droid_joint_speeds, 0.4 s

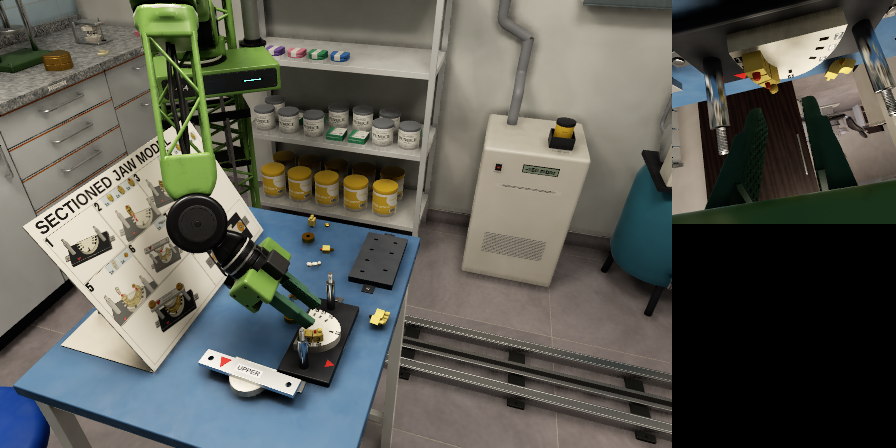R joints 7 63 86 82 43 46, 1058 49 937, 38 63 -67, -85 53 3, 32. Torso joints 816. Base. Camera 1601 -105 1513, -77 28 -57, 34 94 -1

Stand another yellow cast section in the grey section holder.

[-0.21, -0.08, -0.11, -1.12, -0.39, 1.27, 0.62, 0.000, 0.000, 0.000, 0.000]
